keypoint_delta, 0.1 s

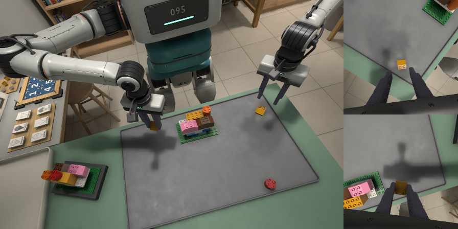R -153 575 319, 0 100 0, -97 0 24, 30. L 279 589 407, 0 100 0, -82 0 58, 47. Base. Camera 1470, -13 84 52, 99 15 0

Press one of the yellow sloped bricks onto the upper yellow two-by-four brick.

R524488506474500514529501488 L500500500 B500500500
